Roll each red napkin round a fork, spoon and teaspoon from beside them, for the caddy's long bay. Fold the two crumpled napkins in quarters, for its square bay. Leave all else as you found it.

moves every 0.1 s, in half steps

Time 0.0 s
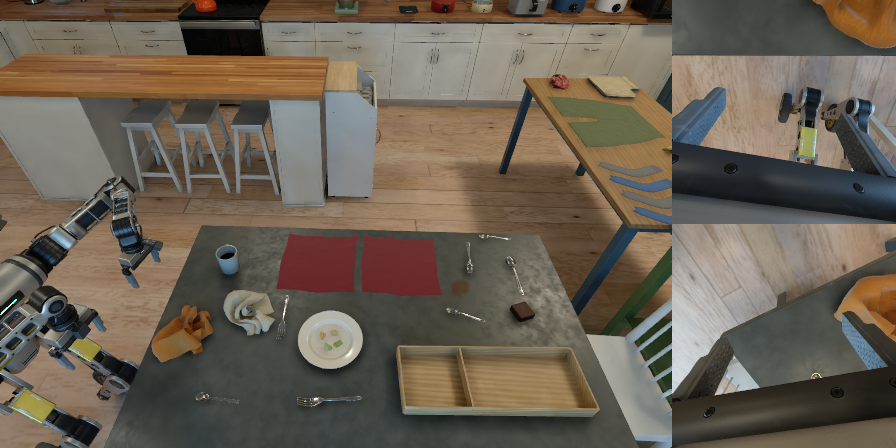C542 R322749394500600500527500596110e282708335 L331763473500600500473500404110e298720535

hold
E510500
E534500
E567500
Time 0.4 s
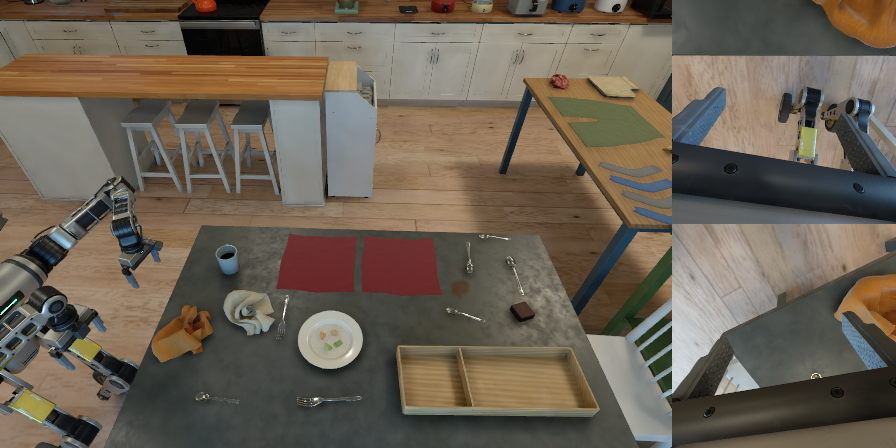C542 R322749394500600500527500596110e282708335 L331763472500600500473500404110e298720535

E598500
E615500
E616500
E598500
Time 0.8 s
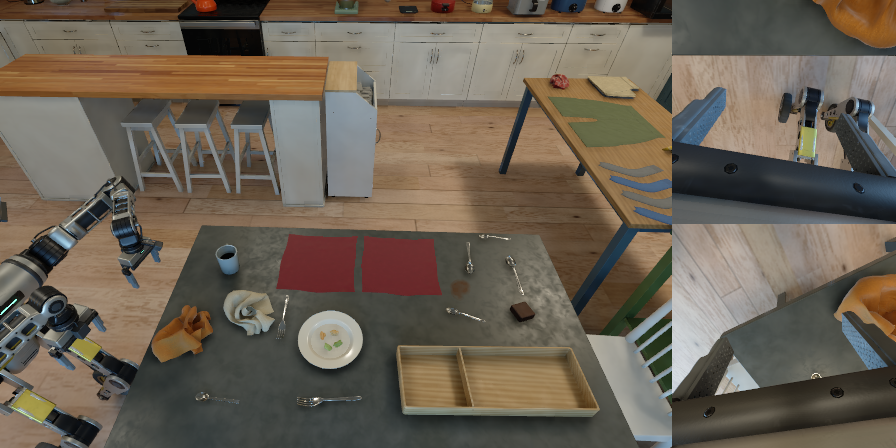C542 R322749394500600500527500596110e282708335 L331763473500600500473500404110e298720535

E566500
hold
hold
hold
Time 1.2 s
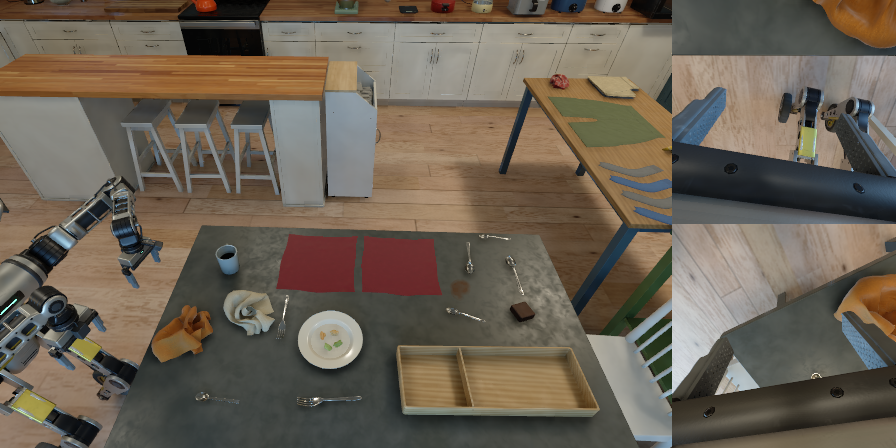C542 R322749394500600500527500596110e282708335 L331763473500600500473500404110e298720535

hold
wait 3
R500496500 L500496500
R500488500e500488500 L500488500e500488500
R500476500e500476500 L500476500e500476500
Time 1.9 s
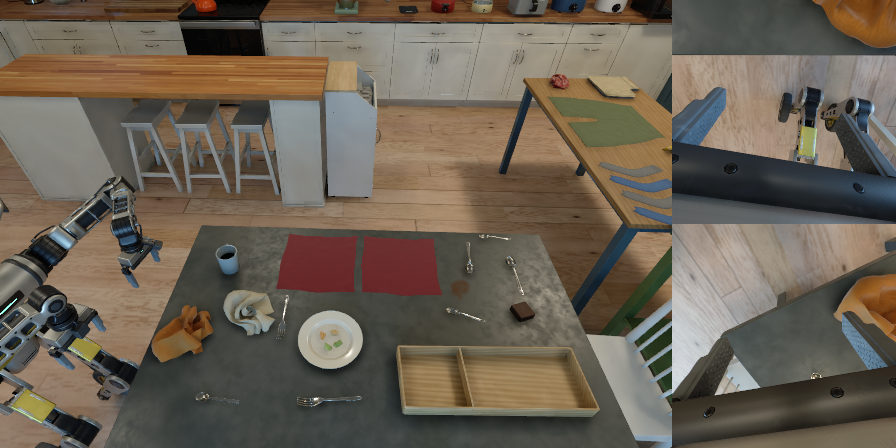C542 R322748394500600500527500596110e282707335 L331762473500600500473500404110e298719535

R500468500e500466500 L500468500e500466500
R500460500e500460500 L500458500e500460500
R500450500e500454503 L500450500e501456499
R500450500e499456501 L500452500e500456500
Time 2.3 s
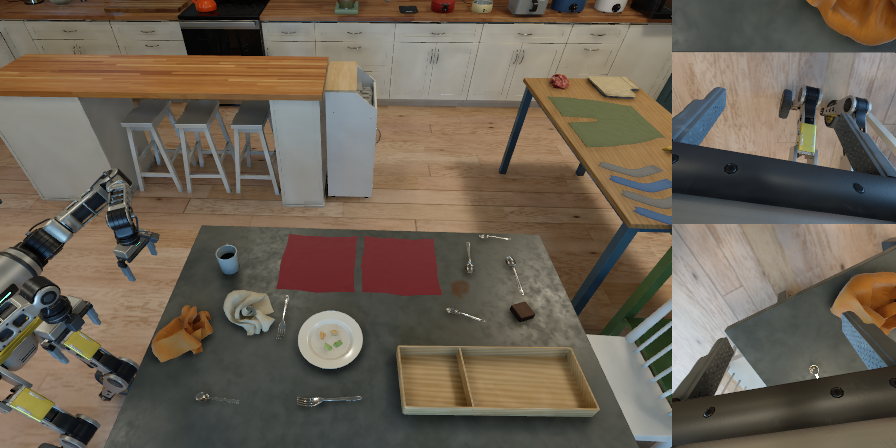C542 R322739394500600500527500596110e282698336 L331752473500600500473500404110e298710535

R500458500e500460500 L500458500e500460500
R500462500e500460500 L500460500e500460500
R500460500e500460500 L500460500e500460500
R500458500e500460500 L500460500e500460500
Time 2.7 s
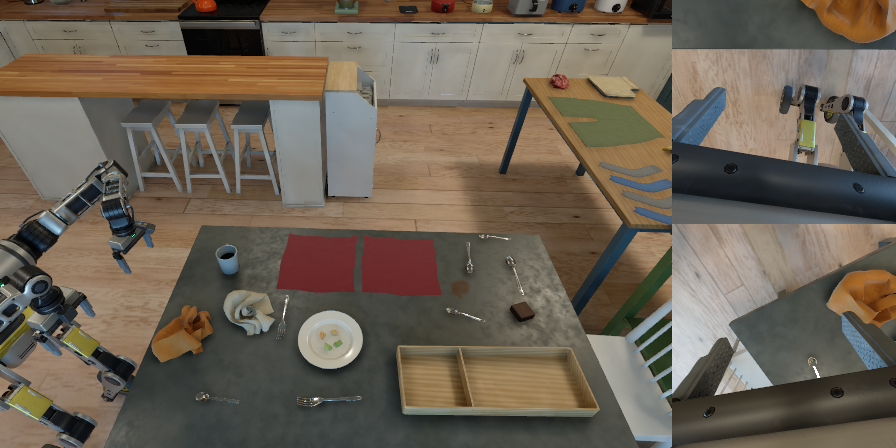C542 R322729394500600500527500596110e282689336 L331743473500600500473500404110e298701535

R500462500e500460500 L500462500e500460500
R500462500e500460500 L500462500e500460500
R500462500e500462500 L500462500e500460500
R500460500e500462500 L500460500e500462500
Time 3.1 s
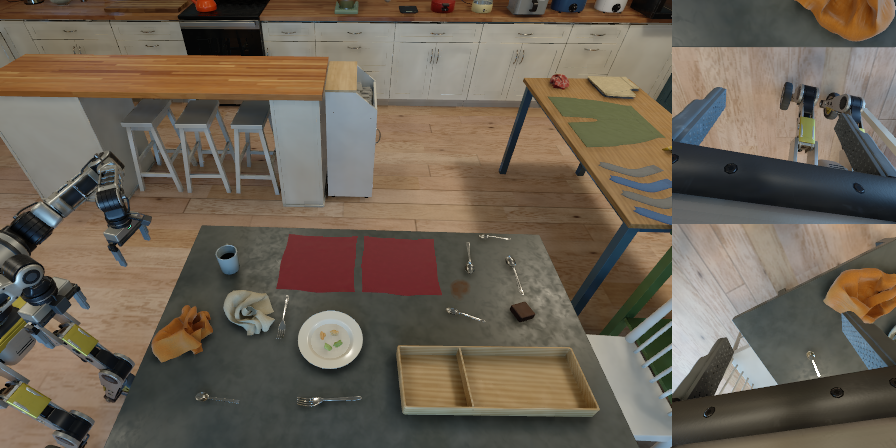C542 R322720394500600500527500596110e282680336 L331734473500600500473500404110e298692535

R500462500e500462500 L500462500e500462500
R500462500e500462500 L500464500e500462500
R500464500e500462500 L500464500e500462500
R500464500e500462500 L500462500e500462500
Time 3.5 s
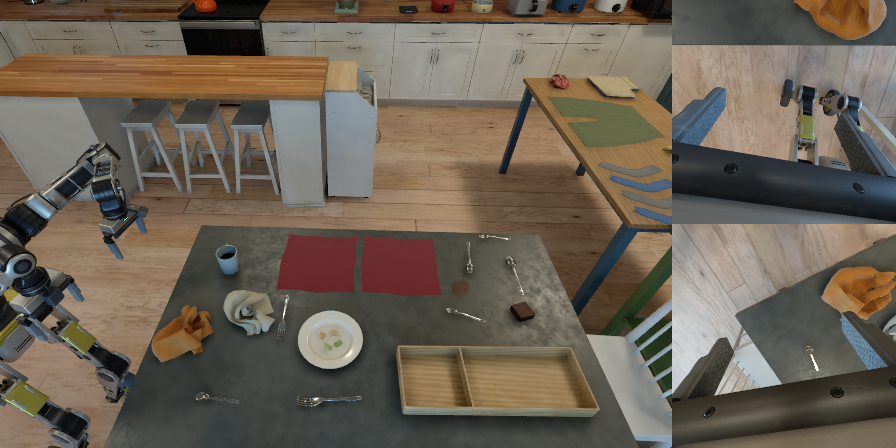C542 R322712394500600500527500596110e282672336 L331726473500600500473500404110e298684535

R500462500e500462500 L500462500e500462500
R500462500e500462500 L500462500e500462500
R500462500e500462500 L500462500e500462500
R500464500e501464499 L500464500e500462500
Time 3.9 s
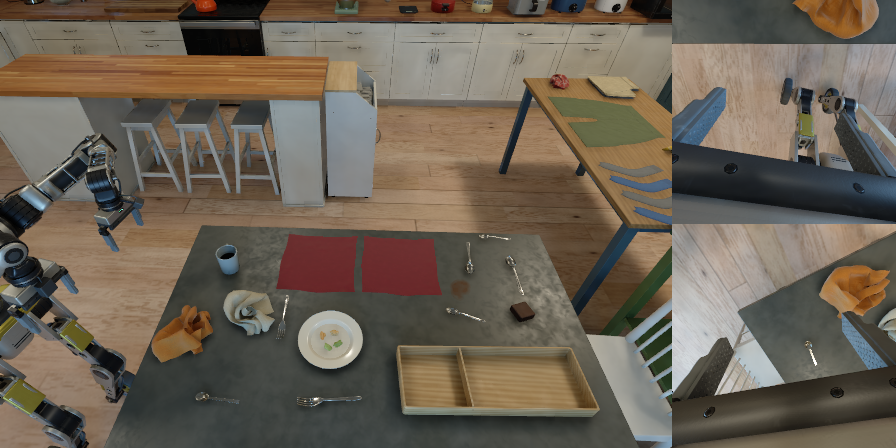C542 R322704394500600500527500596110e282663336 L331718473500600500473500404110e298675535

R500470500e502466496 L500472500e501464501
R500482500e500474497 L500482500e501474501
hold
hold
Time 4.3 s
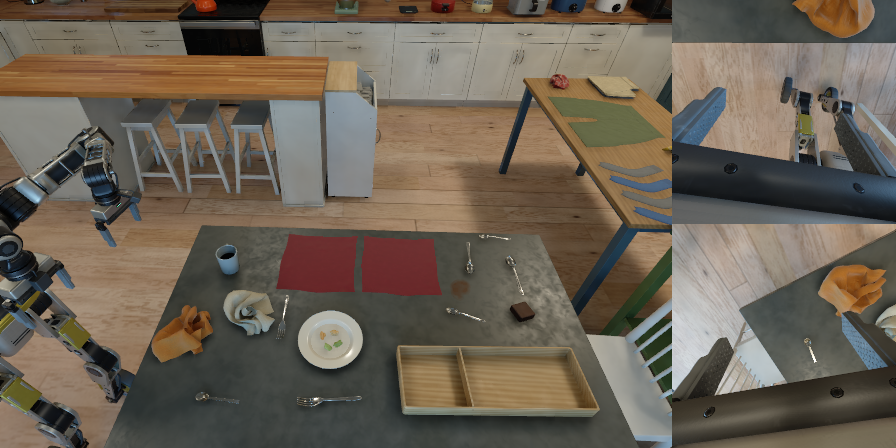C542 R322699394500600500527500596110e282658335 L331713473500600500473500404110e298670535

hold
hold
R500498500
R496502496 L500502500
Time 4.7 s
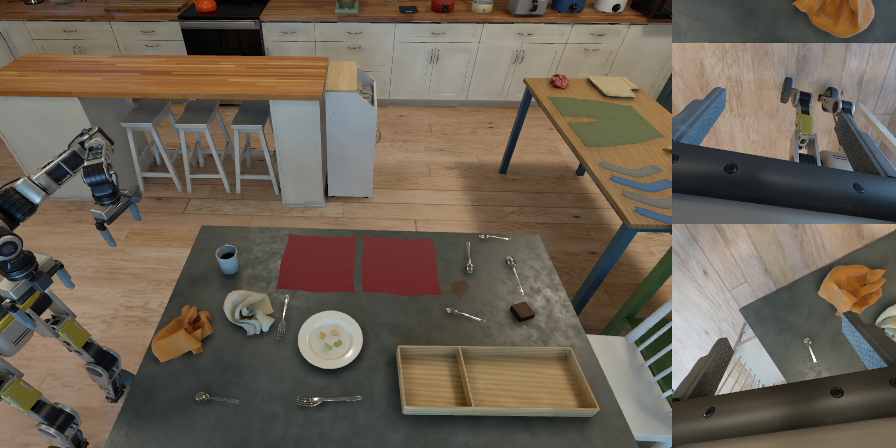C542 R322699394500600500527500596110e282658335 L331713473500600500473500404110e298670535

R480520478 L493514504
R464538457 L484528506
R456546448 L481534506
R454548447 L484536506
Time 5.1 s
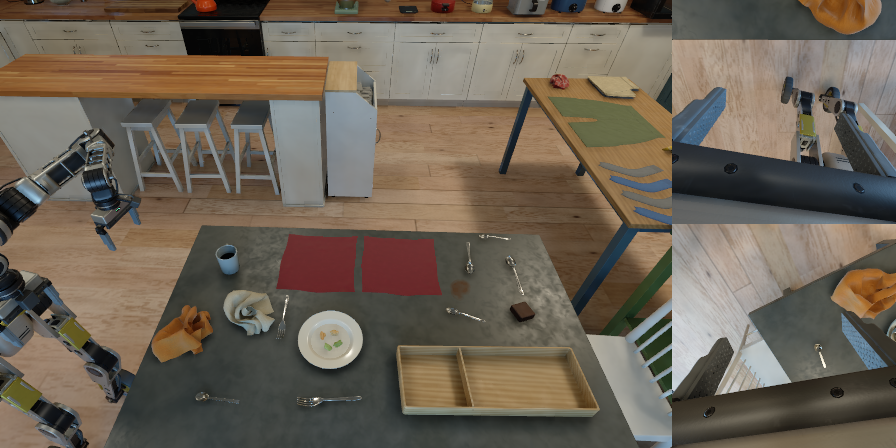C542 R316706386500600500527500596110e277662326 L329718474500600500473500404110e296673537

R456548448 L485536508
R454548450 L483534508
R454548450 L483534508
R454548447e447524451 L483534508
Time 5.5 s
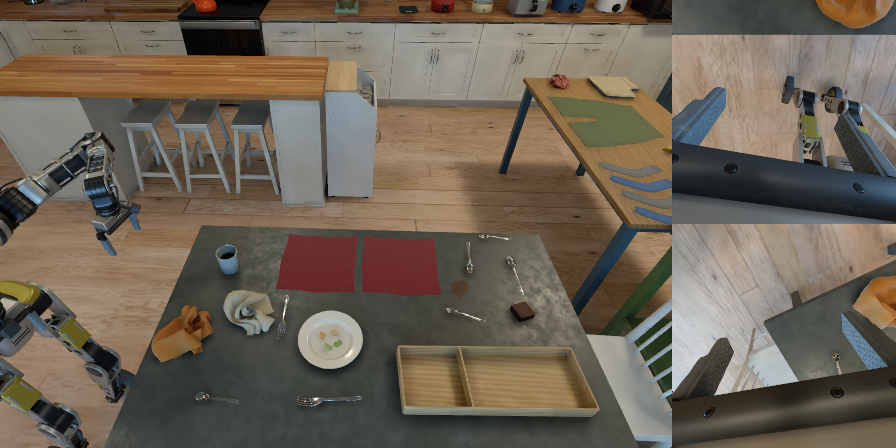C542 R304718373500600500527500596110e268669313 L325727476500600500473500404110e293677540

R456548448 L483536508
R454546450 L483536508
R454546450 L484536509
R456548448 L485534508
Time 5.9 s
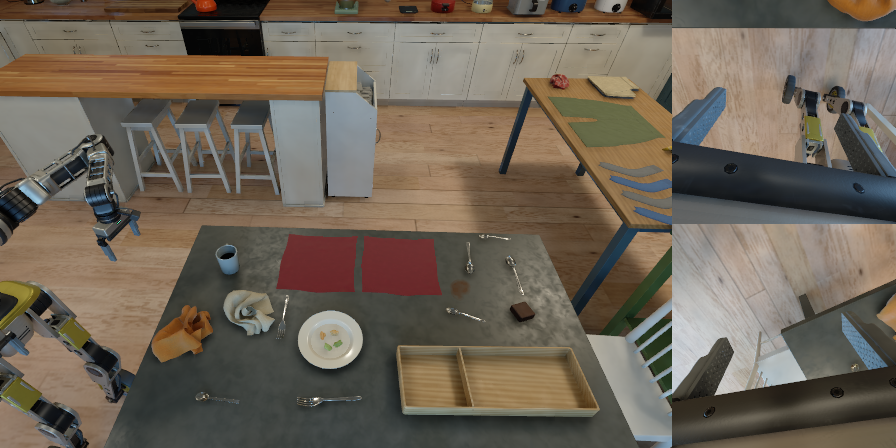C542 R294729362500600500527500596110e255675304 L321735477500600500473500404110e290681542

R456548448 L483534508
R456548448 L483534508
R456546448 L483536508
R454548447 L484536506
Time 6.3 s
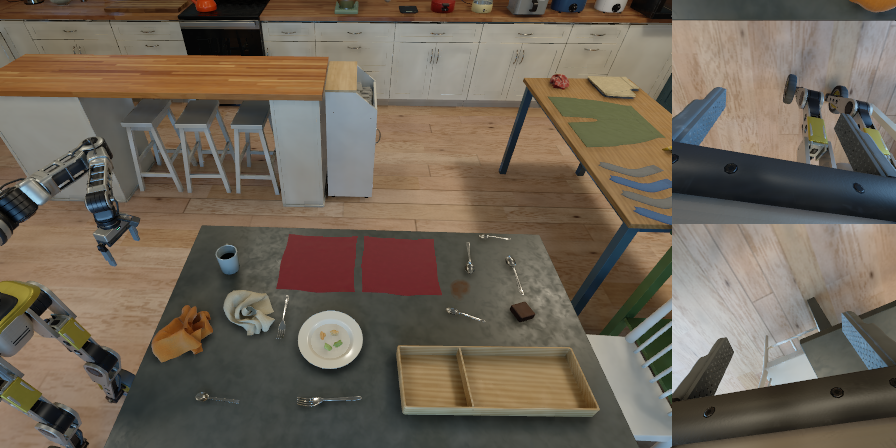C542 R284740351500600500527500596110e238683297 L317743479500600500473500404110e287684544

R456548448 L483534508
R454548450 L483534508
R454546450 L484536509
R457544453 L485532508
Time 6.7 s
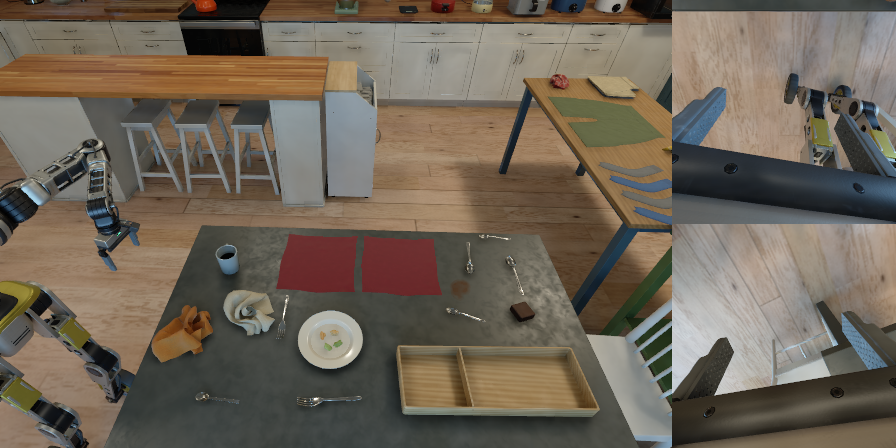C542 R275749341500600500527500596110e218688296 L314750481500600500473500404110e284687546

R473526470 L490518504
hold
R501500499
hold
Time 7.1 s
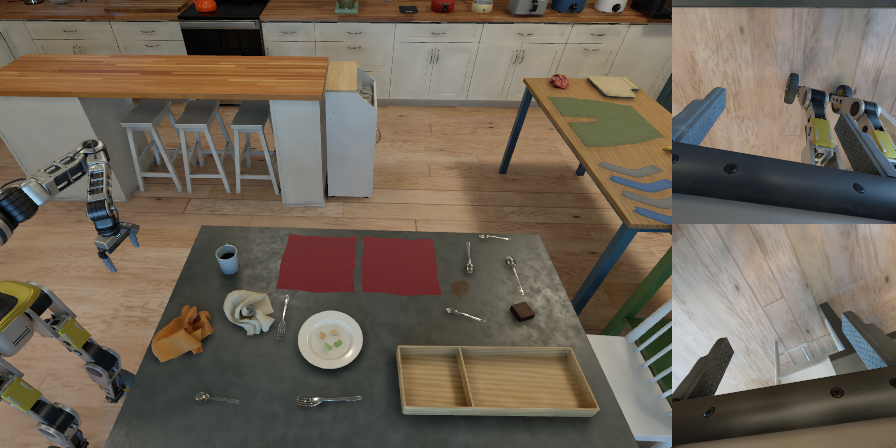C542 R272753337500600500527500596110e212689297 L313752481500600500473500404110e283688546

L500500500 E498500
E482500
E453500
E419500
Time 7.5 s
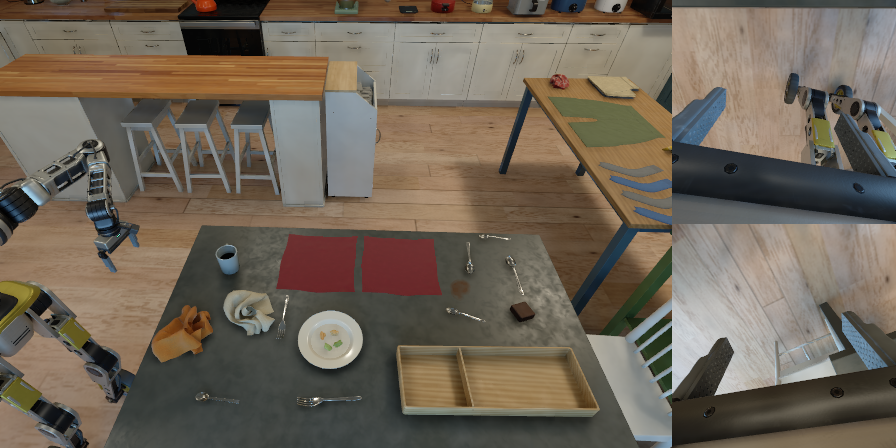C542 R272753337500600500527500596110e212689297 L313752481500600500473500404110e283688546

E392500
E380500
E386500
E409500
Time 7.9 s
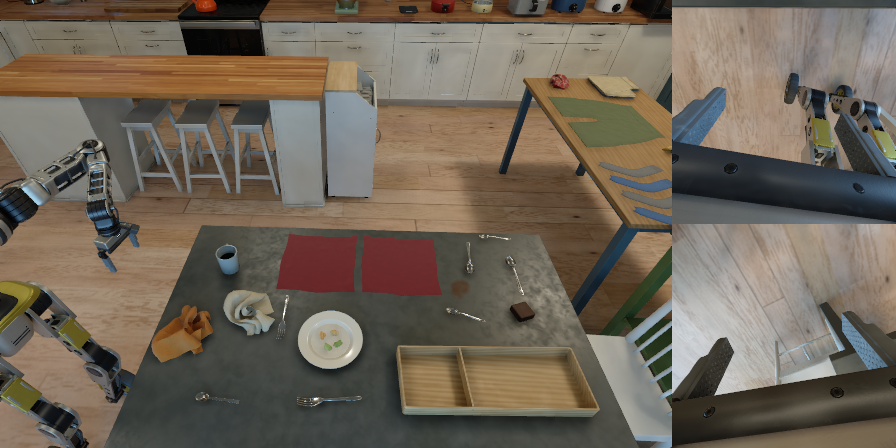C542 R272753337500600500527500596110e212689297 L313752481500600500473500404110e283688546

E444500
hold
hold
hold
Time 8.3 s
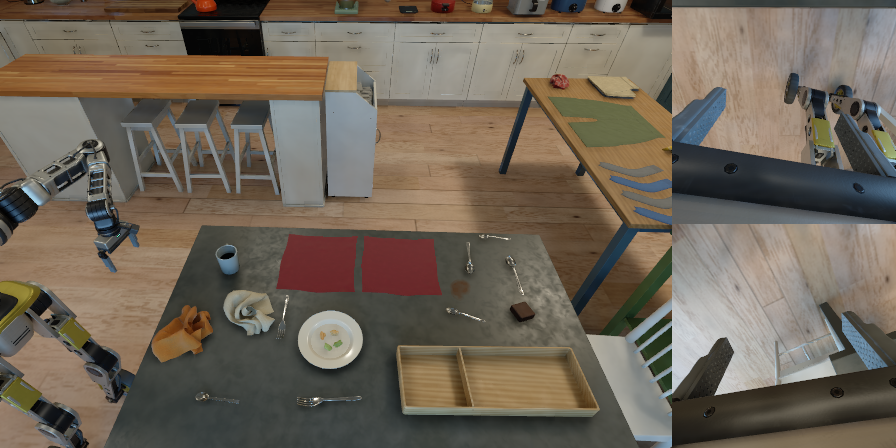C542 R272753337500600500527500596110e212689297 L313752481500600500473500404110e283688546

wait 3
E498502
E481516
E452540
E419568
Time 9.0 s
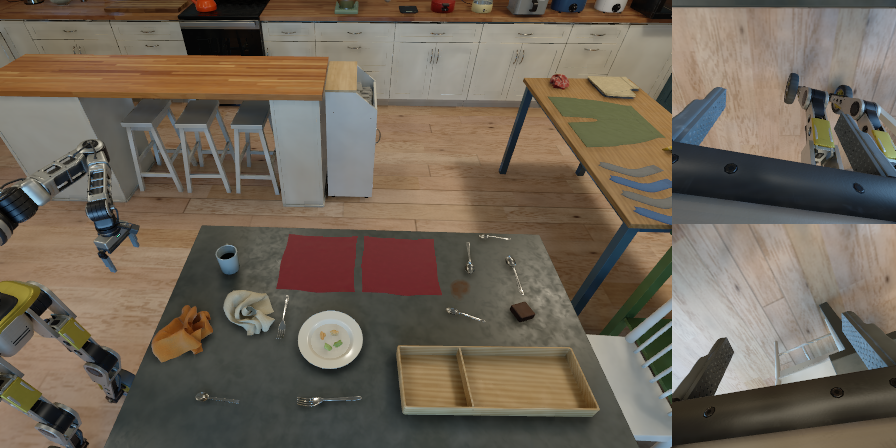C542 R272753337500600500527500596110e212689297 L313752481500600500473500404110e283688546

E395587
E388593
E402581
E433556
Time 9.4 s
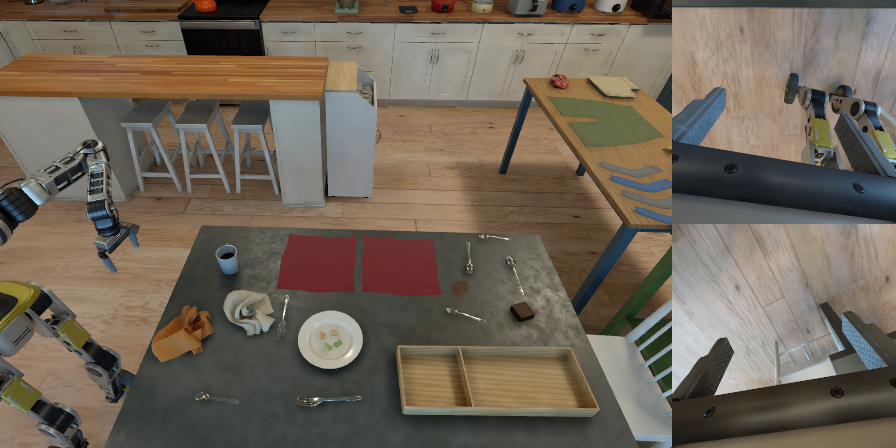C542 R272753337500600500527500596110e212689297 L313752481500600500473500404110e283688546

hold
hold
hold
hold
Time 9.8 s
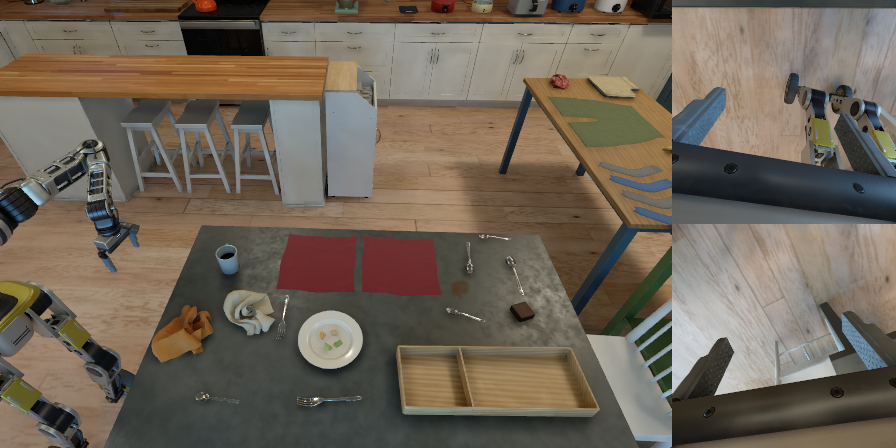C542 R272753337500600500527500596110e212689297 L313752481500600500473500404110e283688546

hold
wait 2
B506500500
B518500500
B533500501
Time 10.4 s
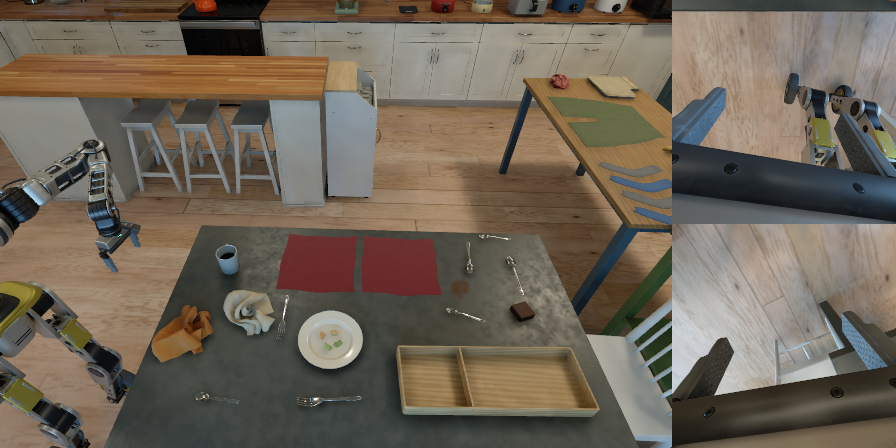C542 R274752336500600500527500596110e215689296 L315752480500600500473500404110e286688545

B546500502
B554500502
B554500501
B549500501
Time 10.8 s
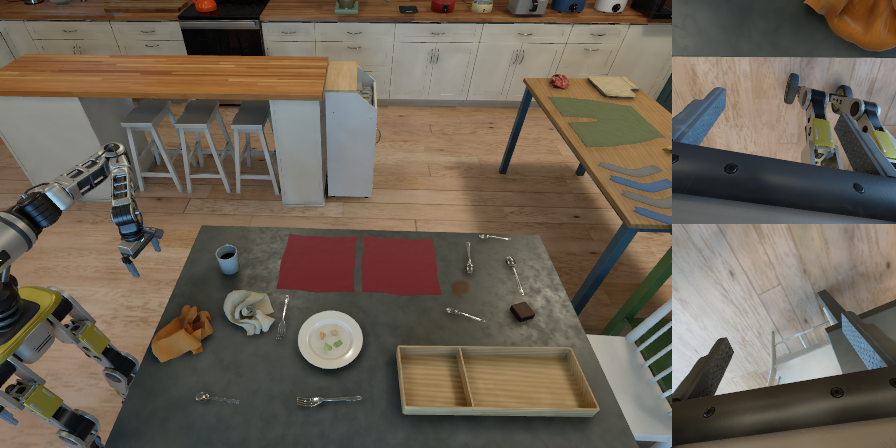C542 R297753330500600500527500596110e237689290 L337752475500600500473500404110e307688540

B539500501
B524500501
B509500501
B501500509
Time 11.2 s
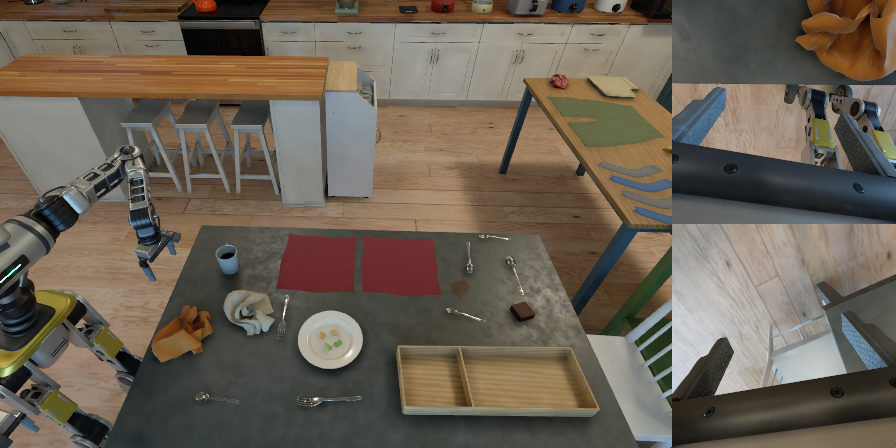C542 R309753327500600500526500596110e249689287 L349753472499600500474500404110e318688537

B501500523
R503500501 B504500539
B507501552
R501500502 B509501561
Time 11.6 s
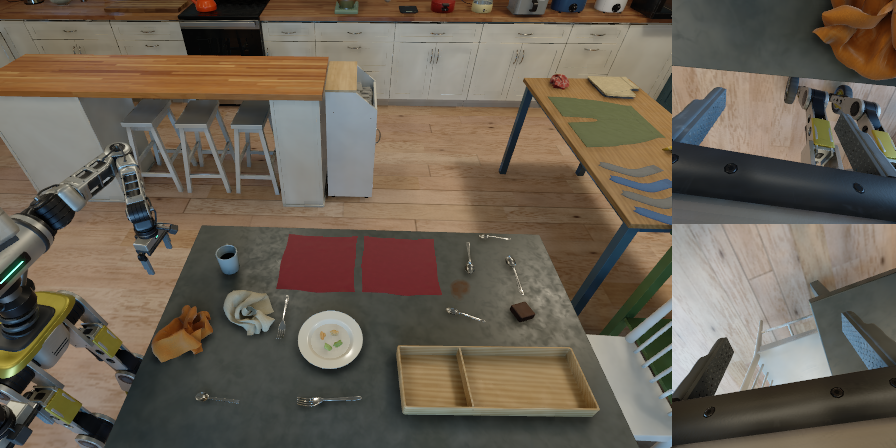C542 R319753332500600500516500599110e265689286 L343752480500600500484500401110e306688542

L499500503 B510500567
R501500502 B510500570
B509501568
B508501562
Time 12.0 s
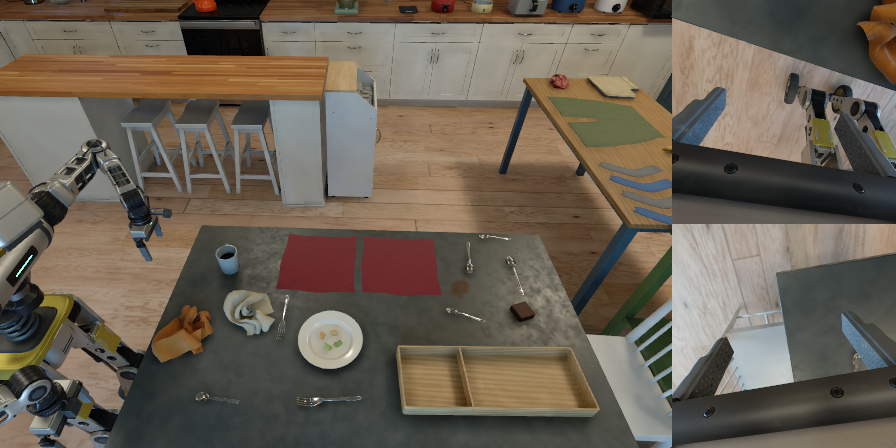C542 R340753346500600500495500600110e297689289 L332752495500600500505500400110e283688547

B507500553
R500500498 B506500541
B504500527
B501500511
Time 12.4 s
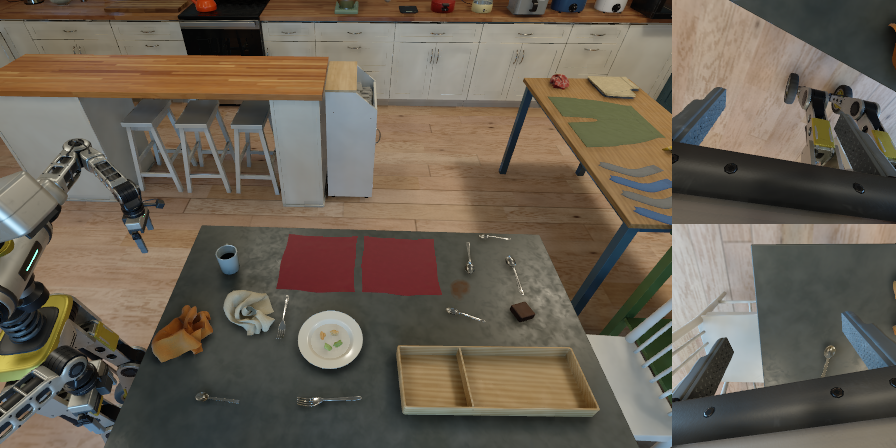C542 R351753355500600500482500598110e316689294 L325752503500600500518500402110e268688548

R498500498 L502500498 B500500502
B500500501
B501500503
B501500505
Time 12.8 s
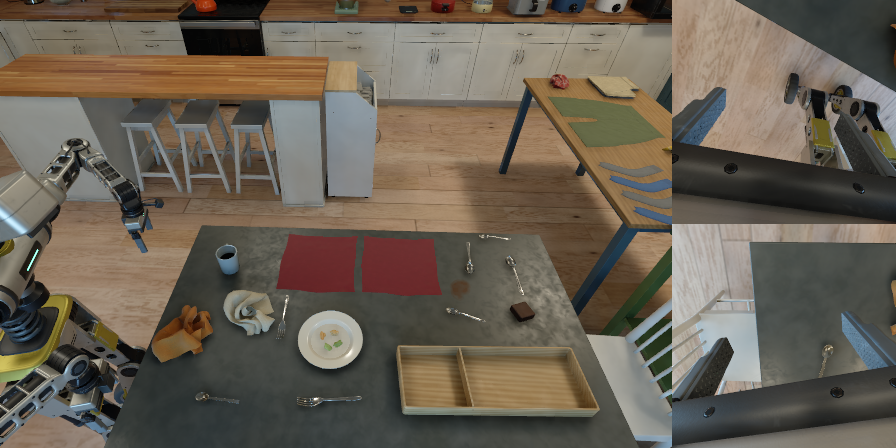C542 R352753356500600500481500598110e317689294 L324752503500600500519500402110e268688548

B501500507
B501500508
B501500509
B501500510
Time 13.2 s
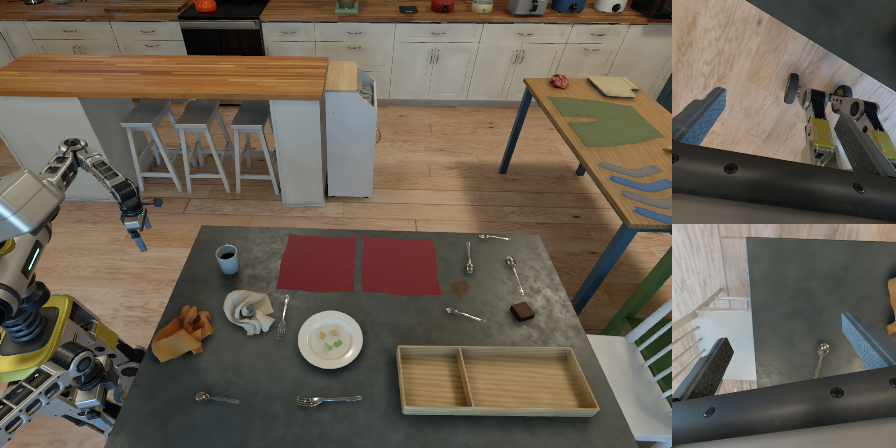C542 R354753358500600500479500598110e320689295 L322752505500600500521500402110e265688548

B502500512
B502500513
B502500514
B502500515
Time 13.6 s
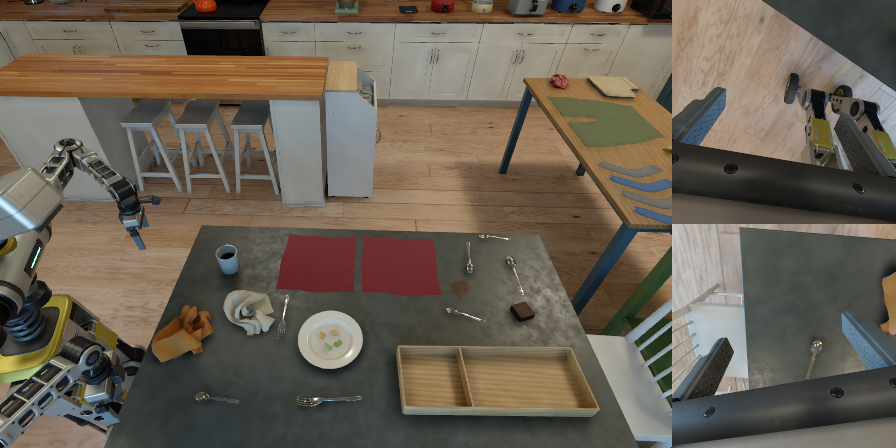C542 R357753362500600500475500597110e326689297 L319752507500600500525500403110e261688548

B502500515
B502500516
B502500516
B502500517
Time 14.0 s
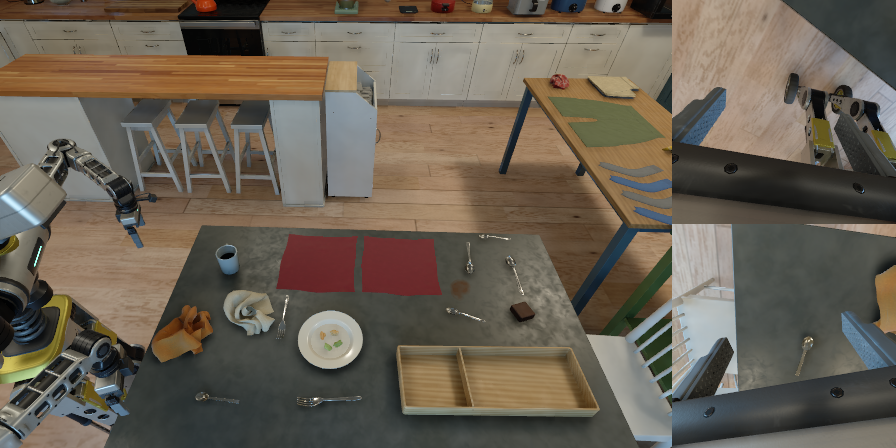C542 R360753366500600500470500595110e332689300 L316752509500600500530500405110e256688548

B502500517
B502500518
B503500517
B503500517
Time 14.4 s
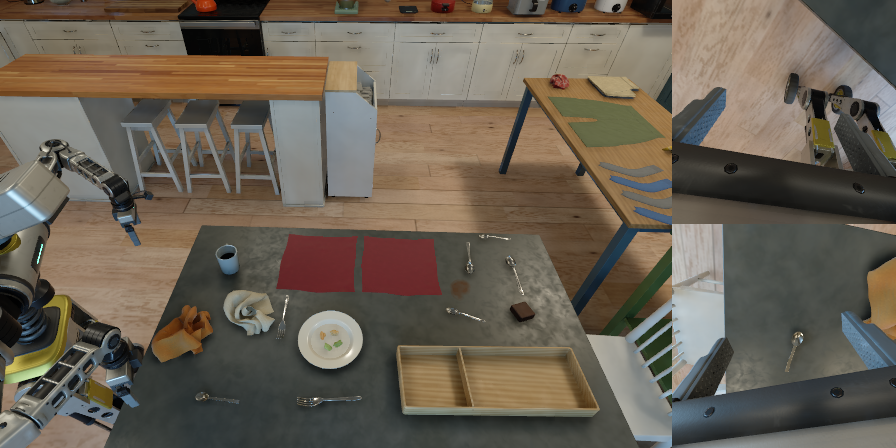C542 R364753371500600500465500594110e340689304 L312752512500600500535500406110e250688547

B502500517
B502500517
B502500516
B502500515
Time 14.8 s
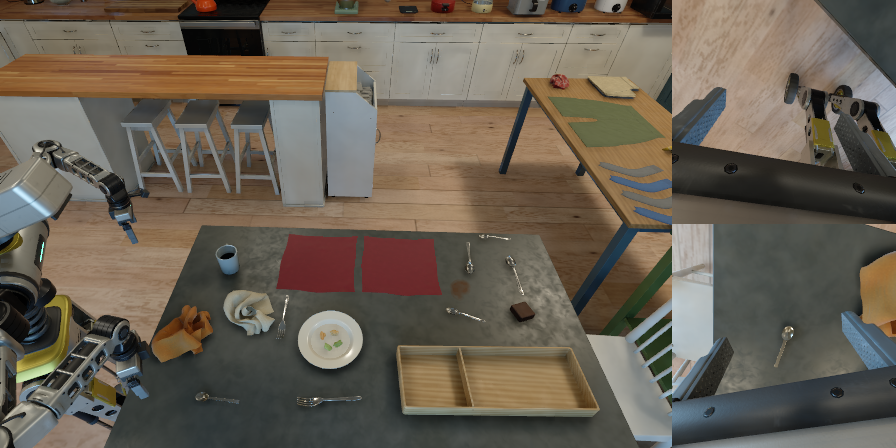C542 R367753376500600500460500592110e346689308 L308752514500600500540500408110e244688546

B502500514
B502500514
B502500513
B502500512
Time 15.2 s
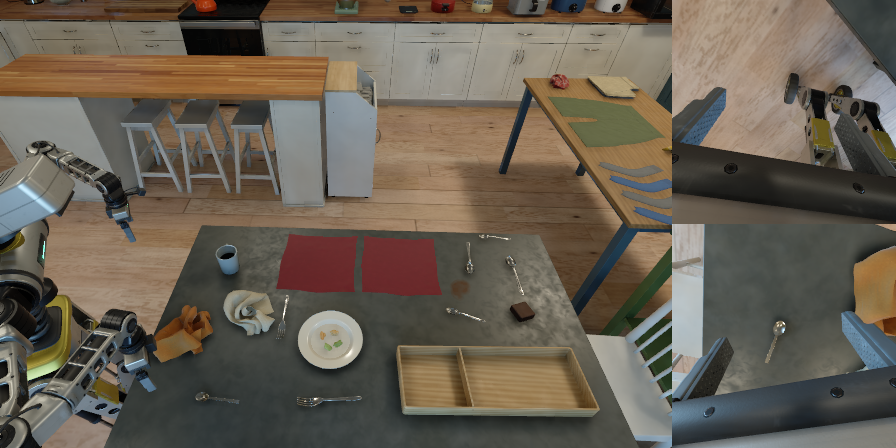C542 R370753381500600500456500590110e352689311 L305752516500600500544500410110e239688545

B501500510
B501500509
B501500508
B501500506
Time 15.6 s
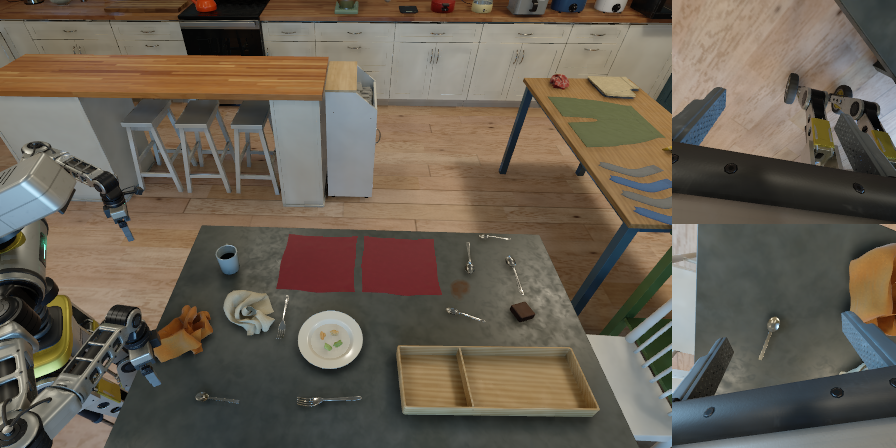C542 R371753384500600500454500589110e355689314 L302752517500600500546500411110e236688544

B501500505
B500500504
hold
hold
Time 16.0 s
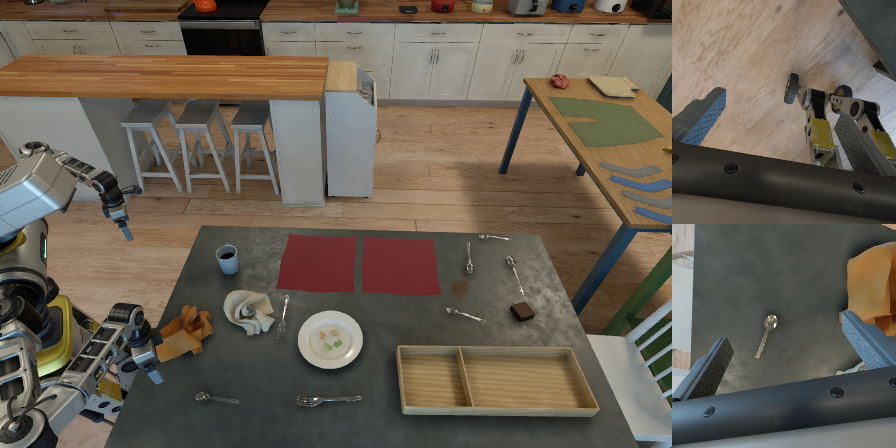C542 R372753385500600500453500588110e357689315 L301752517500600500547500412110e235688543

hold
hold
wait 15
B500500501
B500500504
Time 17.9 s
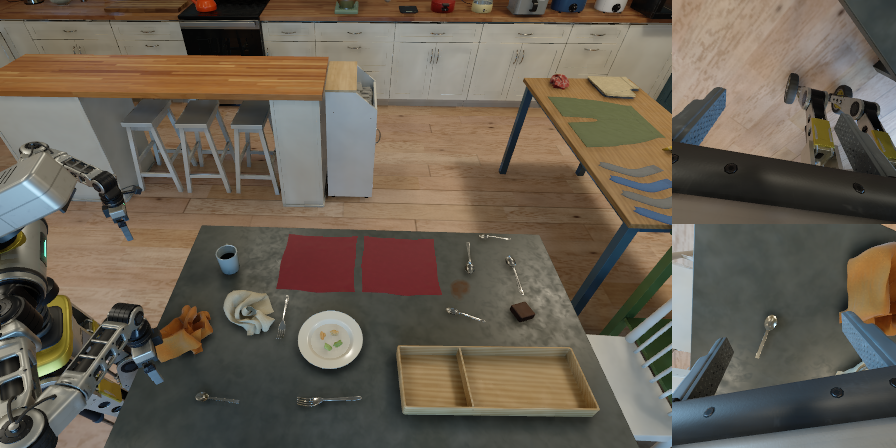C542 R372753385500600500453500588110e357689315 L301752517500600500547500412110e235688543

B500500509
B500500510
B500500507
hold
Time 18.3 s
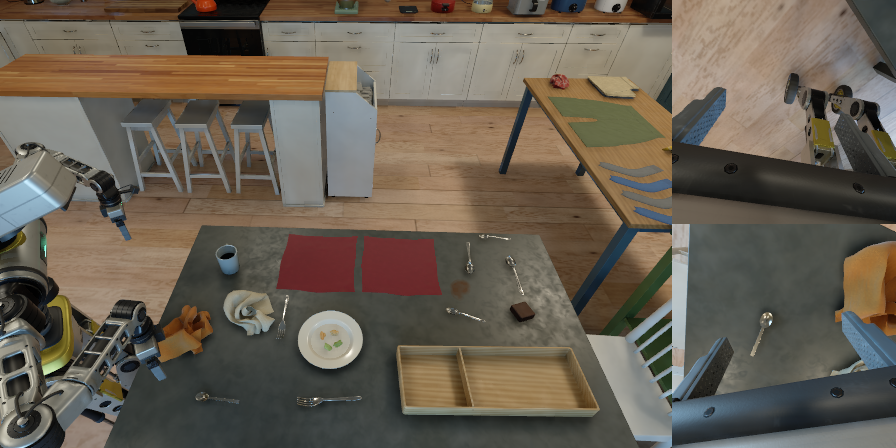C542 R372753387500600500451500587110e359689317 L299752518500600500550500413110e232688542

hold
hold
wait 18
Re500506500 Le498506500
R500498500 L500498500
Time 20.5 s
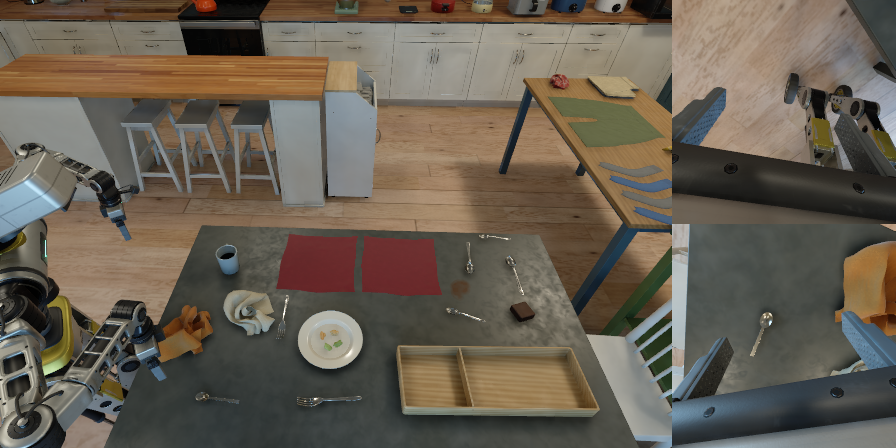C542 R372753387500600500451500587110e359690317 L299752518500600500550500413110e232688542

Re498514500 Le498514500
Re498518500 Le498520500
Re498520500 Le498522500
Re498520500 Le498520500
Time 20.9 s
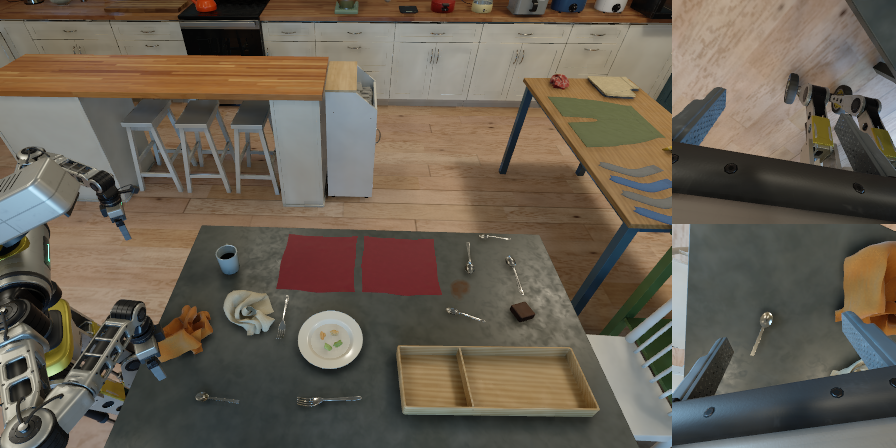C542 R372752387500600500451500587110e359693316 L299752518500600500549500413110e231692542

Re500524500 Le498524500
Re500528500 Le498528500
Re500530500 Le500528500
Re502530500 Le502530500
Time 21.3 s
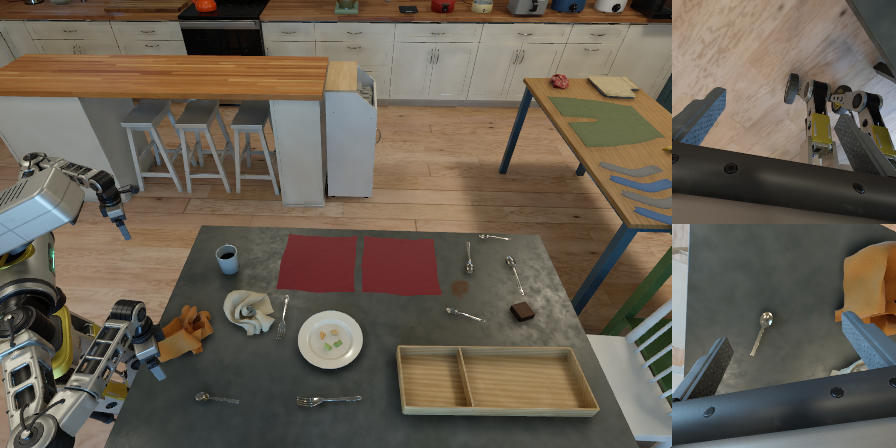C542 R372752387500600500451500587110e359699316 L299752518500600500549500413110e231698542

Re502532502 Le502532500
Re503534503 Le504532501
Re505534503 L500498500e504532501
Re505532503 Le506530501
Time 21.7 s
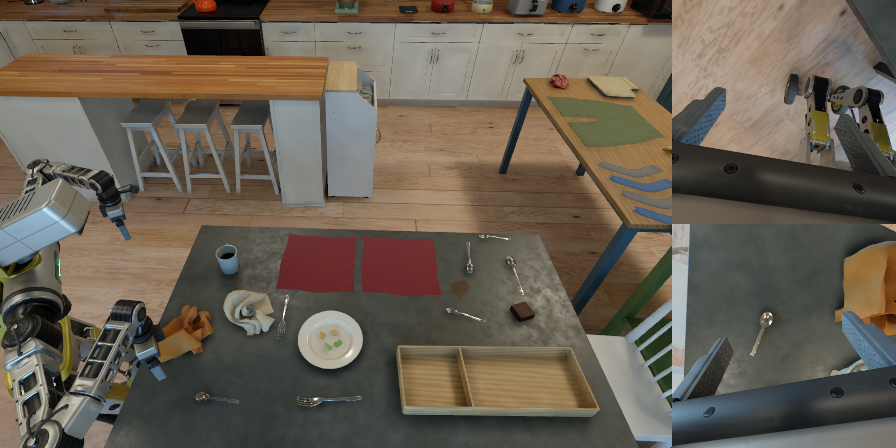C542 R372752387500600500451500587110e359706317 L299752517500600500549500413110e231705542

Re505530505 Le506528501
Re507530506 Le506528501
Re507530506 Le506528501
Re509530506 Le508528502
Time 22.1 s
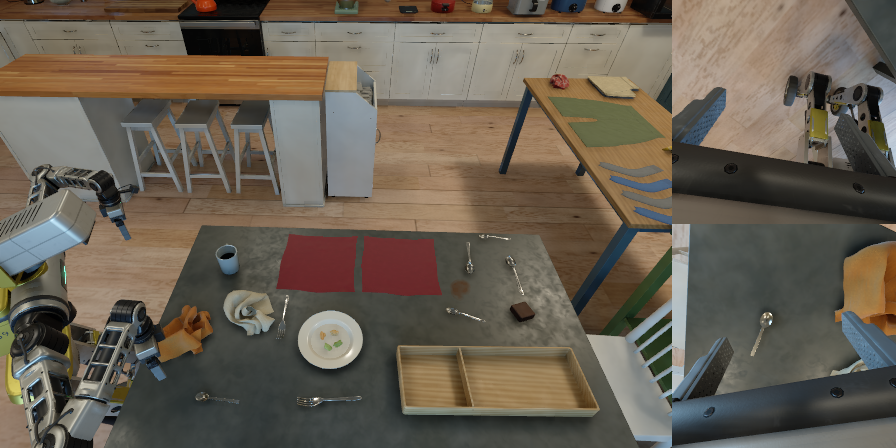C542 R372752387500600500451500587110e360713318 L299752518500600500549500413110e232711542

Re508530508 Le508526502
Re508530508 Le508526502
Re508530508 Le510526502
Re510528509 Le510526502
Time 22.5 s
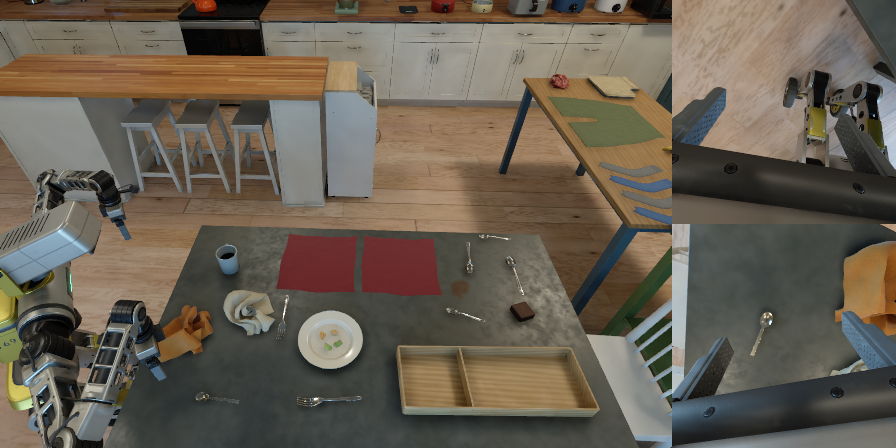C542 R372752387500600500451500587110e362720319 L299752518500600500549500413110e234717543

Re508524508 Le508522502
Re508524508 Le508520500
Re510526510 Le508524500
Re510528510 Le510526500
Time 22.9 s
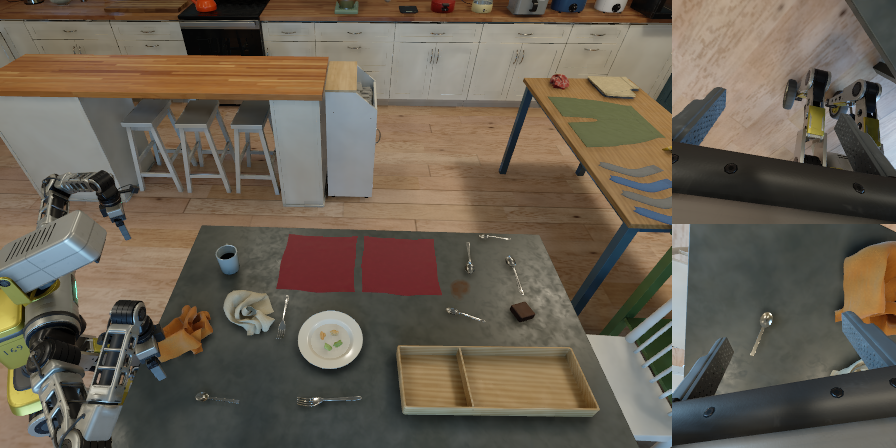C542 R372752387500600500451500587110e364726321 L299752518500600500549500413110e236722543

Re511528513 Le512526501
Re508524510 L500500500e512524501
Re501512506 L500502500e510522500
Re495504503 Le508518500
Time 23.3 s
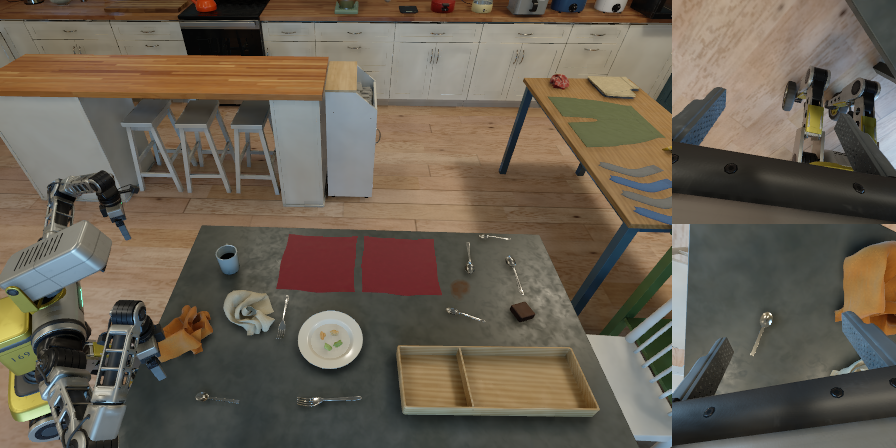C542 R372752387500600500451500587110e366730323 L299752518500600500549500413110e239728543

Re494502501 Le506514499
R500502500e494502501 Le506512499
Re494502501 Le504510499
L500502500
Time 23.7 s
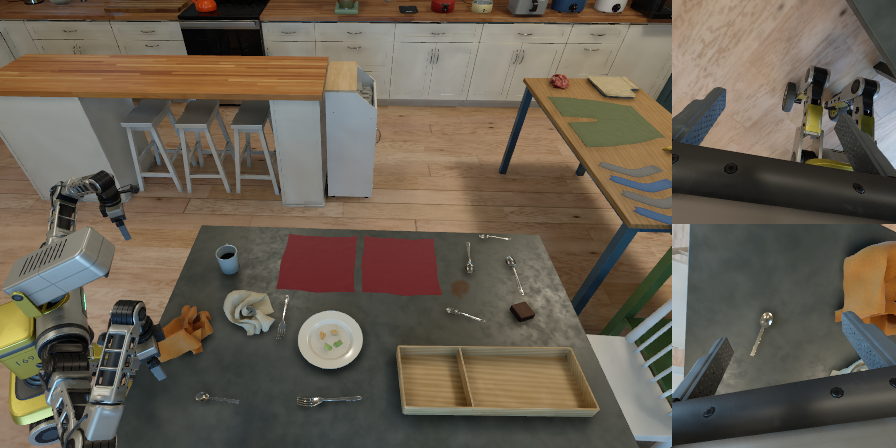C542 R372752387500600500451500587110e364731324 L299752518500600500549500413110e240730543

Re496502501 Le499502496
R500502500
hold
hold
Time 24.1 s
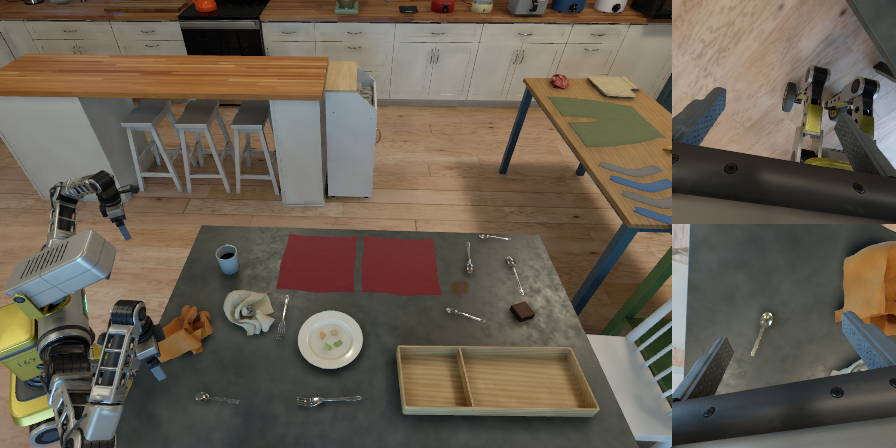C542 R372752387500600500451500587110e364731324 L299752518500600500549500413110e240731542

hold
R502502500500502500460
R508502500500508498460
R519502498501516496460
R529502498501526494480
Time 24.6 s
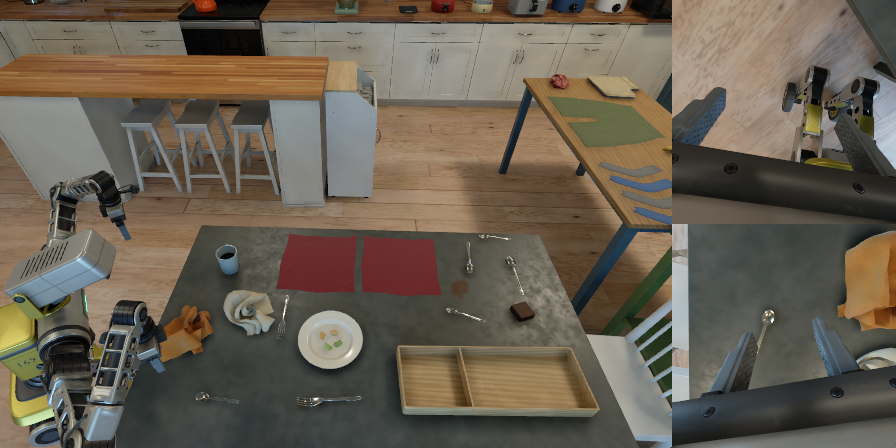C542 R374753387501600500456500590056e364731324 L299752518500600500549500413110e240731542

R537502498501532494500
R539504499502534492500
R540506497502536492500
R540506497502536492500
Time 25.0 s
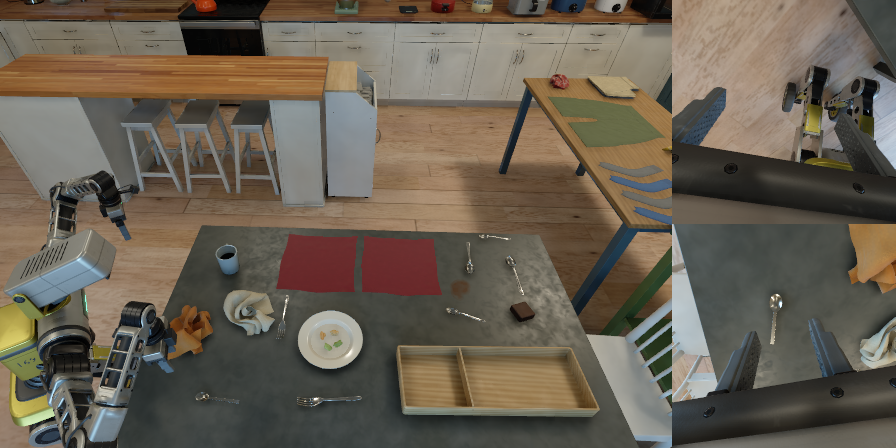C542 R383753386507600500481501598049e364732324 L299752518500600500549500413110e240731542

R540506497504536493500
R541506499504536491500
R541506499504536491500e498498500
R539506499506536491500e496498499
